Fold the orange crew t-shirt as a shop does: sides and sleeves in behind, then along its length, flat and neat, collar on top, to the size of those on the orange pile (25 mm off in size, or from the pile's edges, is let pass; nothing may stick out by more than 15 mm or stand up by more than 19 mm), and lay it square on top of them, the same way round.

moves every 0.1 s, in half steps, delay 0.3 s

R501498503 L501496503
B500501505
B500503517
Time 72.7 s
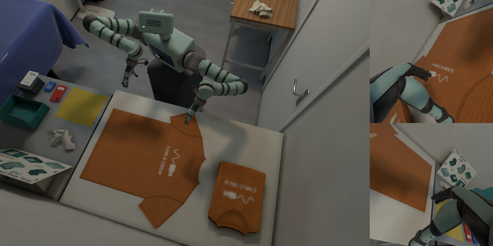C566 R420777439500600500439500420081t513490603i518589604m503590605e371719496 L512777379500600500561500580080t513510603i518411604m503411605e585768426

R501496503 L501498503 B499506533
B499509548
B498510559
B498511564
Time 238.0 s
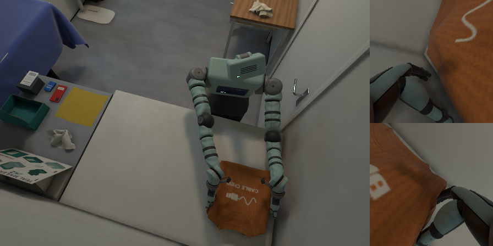C566 R539817273504600499472500404081t513490603i517579606m503590605e532770370 L624812262537592489528500596080t512510603i518411604m503411605e631795356

L498506503
L498506503
R500496512i501499500e488516497 L497504505501500503500
R500496512501500498500i501500500e479530497 L493500508501500505500
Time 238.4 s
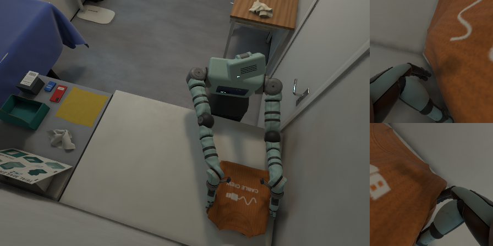C566 R539817273504600499472500404081t513490603i517579606m503590605e532770370 L624815261537592489528500596080t512510603i518411604m503411605e631796356

R500498512499500497500i501501500e476536498 L489498507501500505500
R499496513 L489498507501500505500
R498494515i501501500 L489494507501500505500
R500496516499500497500 L489496507501500505500
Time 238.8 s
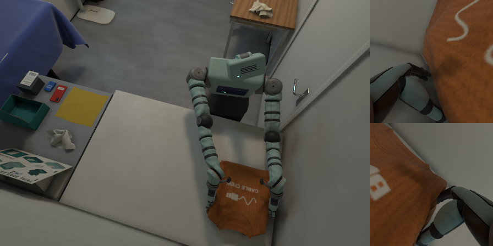C566 R539817273505600499472500404081t513490603i517578607m503590605e530773370 L623816261536593490528500596080t512510603i518411604m503411605e631797356

R502494513i500501499 L489494507501500505500
R501494510i500501499 L489494507501500505500
R503494511499500497500 L492494507500500507500
R503494511 L492492507500502507500
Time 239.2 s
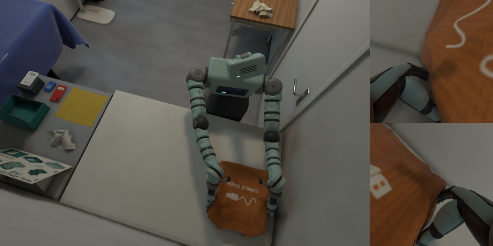C566 R539817274506600499472500404081t513490603i518580606m503590605e525780370 L620817262531595491528500596080t512510603i518411604m503411605e630797356

R503494511i500499500 L489492507501502505500
R506492510499498497500i500498501 L489492507501500505500
R507492508498498496500i501497501 L492490507501500505500
R507492508 L492490507501500505500
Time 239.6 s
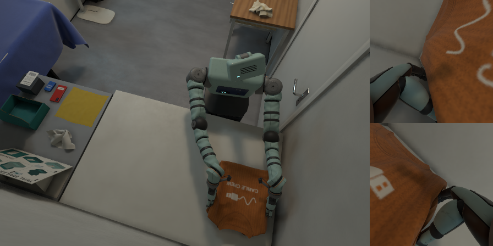C566 R540816275507600498472500404081t513490603i517582605m503590605e524781370 L618816263527596492528501596080t512510603i518411604m503411605e629797357

R507492508499500497500 L492490507503500506500
R508492507 L489492507501500505500
R509494505i502497501 L489494507501500505500i501499500
R509496505 L489496507501500505500i502499500
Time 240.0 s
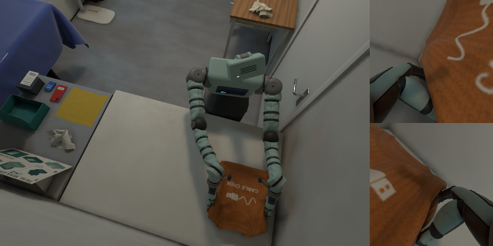C566 R541815275509600497472500404081t513490603i516581606m503590605e523783370 L616815263523597493528500596080t512510603i517411604m503411605e628796356

R506496506 L489496507501500505500t501500500
R501496505 L492496507i503500500
Ri501500500 Li503500500
Ri501501500 Li504500500
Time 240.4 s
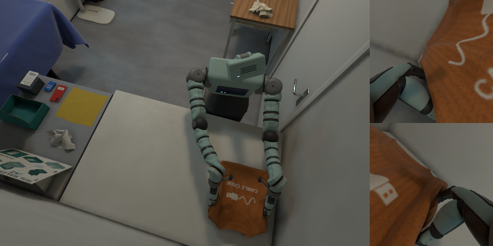C566 R543814275510599497472500404081t513490603i517579606m503590605e524781370 L614814264519598494528500596080t512510603i516411604m503411605e627795356

Ri501502499
Ri500502499
Ri500502499 Li504501500
R497498510i499505499 Lt501501499
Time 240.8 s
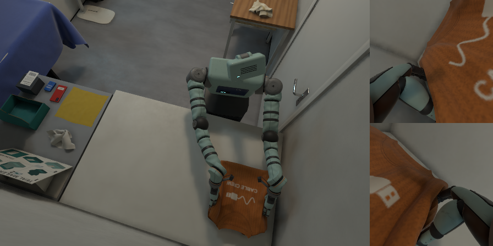C566 R544814275510599497472500404081t513490603i518578607m503590605e525781370 L613814264517598495527500596080t513510603i516410604m503411605e627795356

R496498511i499508499m501500500
Ri499508499
R498496508i500505499 Li502501500
Li502503501
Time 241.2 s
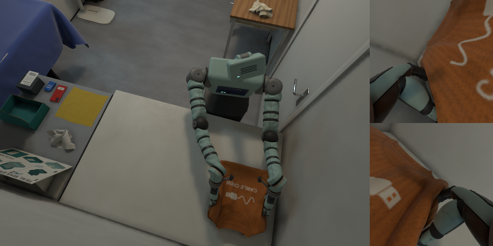C566 R543814275510599497472500404081t513490603i518581606m503590605e524781370 L613814264517598495527500596080t513510603i518411604m503411605e627795356

Lt500499500i502504501
Lt500500501i502505502
Li501506502
Lt500500501i501506502
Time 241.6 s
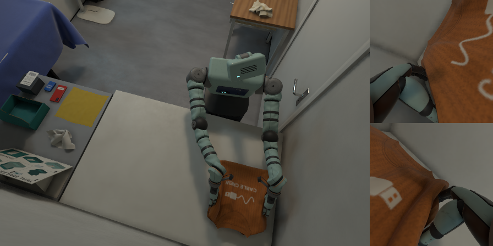C566 R543814275510599497472500404081t513490603i518588604m503590605e524782370 L613814264517598495527500596080t513511602i518412604m503411605e627795356

Li501505501
Li502504501
hold
Li502501500
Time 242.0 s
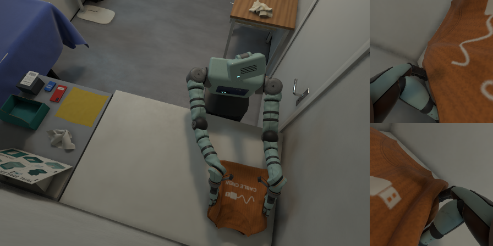C566 R543814275510599497472500404081t513490603i518589604m503590605e524782370 L613814264517598495527500596080t513511603i517419606m503411605e627796356

Rm501499500 Li502500500
Li502498500
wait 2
Li501498499
Li501498499
Li501497499
Rm501500501
hold
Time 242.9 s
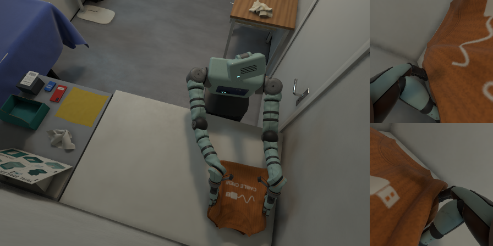C566 R543814275510599497472500404081t513490603i518589604m503590605e524782370 L613814264517598495527500596080t513511603i518421606m503411605e627796356

hold
Li501499500
Li501500500
hold
Rm501500500
Li501500500
Rm501500499 Li501501500
hold
Li500501500
L498496503
Li500501501
Rm501499500
hold
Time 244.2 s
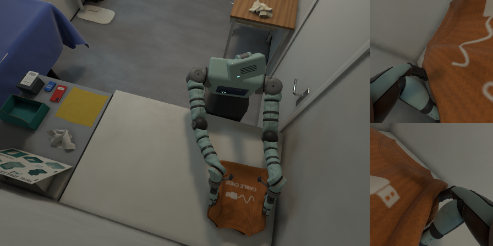C566 R543814275510599497472500404081t513490603i518589604m504590605e524782370 L613814264517598495528500596080t513510603i518421606m503411605e627796356

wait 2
Li501499499
Rt500499499m500500501
Li501498499
hold
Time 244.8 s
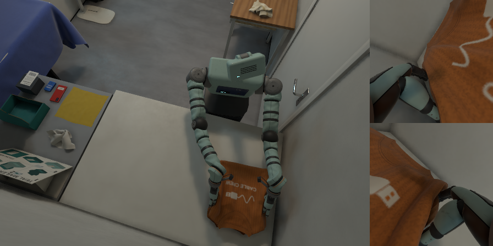C566 R543814275510599497472500404081t513490603i518589604m504590605e524782370 L613814264517598495528500596080t513510603i517421607m503411605e627795356

Rt500500501
hold
Li501500500
hold
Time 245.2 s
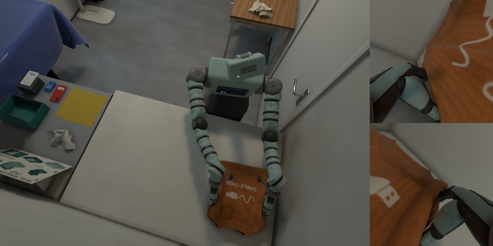C566 R543814275510599497472500404081t513489602i518589604m504590606e524782370 L613814264517598495528500596080t513510603i518420606m503411605e627795356

Li500501501
hold
Rm500499500
Li500501500
R496500507 L502498504499500497500
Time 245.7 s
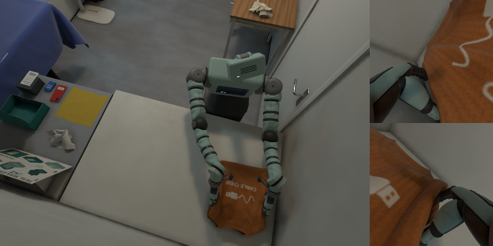C566 R543814275510599497472500404081t512489603i518589604m504590606e524782370 L613814264517598495528500596080t513510603i518421606m503411605e627795356

R490502510 L508504502499502495500i500499500
R484506512 L512508500498502492500
R484508512m500501500 L512508500498500492500
R482506511e481508501 L513504501498500492500i501499499
R480506511 L514500499497500489500i501494499
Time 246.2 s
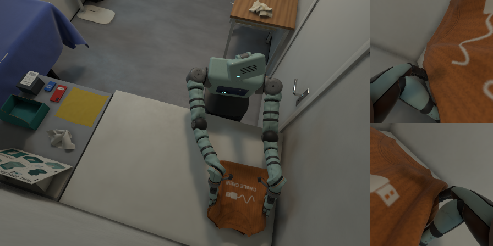C566 R543815275510599497472500404081t513489603i518589604m504589605e523784370 L614814264519598495528500596080t513510603i517421607m503411605e627796356

R474502513t498500500 L515496497497500489500i500491498
R474500513501500498500 L515494497496500491500
R478496515499500497500 L514494499496500491500
R479494516 L515496502497500489500
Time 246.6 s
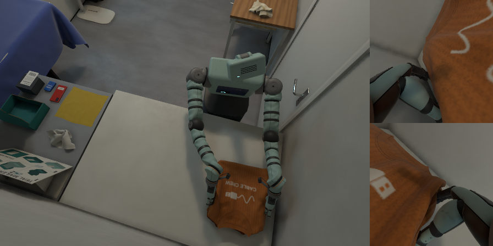C566 R539816277510599497472500404081t513489603i520590604m504590606e518787371 L617817263526596493528500596080t513510603i518419606m503411605e629797356

R482494511 L512496503498500492500i500499500
R492496507501500498500 L508496502
hold
L500496504
